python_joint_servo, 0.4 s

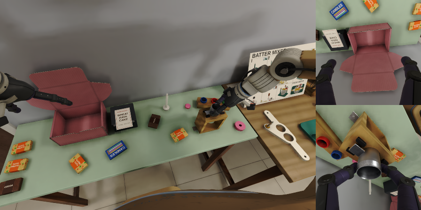R joints 88 66 -115 102 -42 -2 -10, 401 -365 153, 27 27 -93, -69 73 2, 34, tips 0 -25 144, 0 26 146. L joints 118 37 -110 115 -72 0 72, 437 250 332, 34 -3 -94, 8 100 0, 126, tips 0 75 146, 0 -74 147. Torso joints 649. Base. Camera 87 -19 691, 59 -16 -79, -26 -97 0
right.servo_j([1.540, 1.160, -2.004, 1.789, -0.734, -0.031, -0.173])
right.gripper.move(0.034)
right.move_thumb(0.000, -0.025, 0.144)
right.move_index(0.000, 0.026, 0.146)
left.servo_j([2.063, 0.652, -1.926, 2.006, -1.255, 0.000, 1.257])
left.gripper.move(0.126)
left.move_thumb(0.000, 0.075, 0.146)
left.move_index(0.000, -0.074, 0.147)
torso.move(0.649)
base.move(0.000, 0.000, 0.000)

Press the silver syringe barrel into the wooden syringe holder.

right.servo_j([1.547, 1.161, -2.000, 1.800, -0.751, -0.039, -0.163])
right.gripper.move(0.020)
right.move_thumb(0.000, -0.015, 0.141)
right.move_index(0.000, 0.011, 0.142)
left.servo_j([2.065, 0.654, -1.924, 2.012, -1.256, 0.000, 1.262])
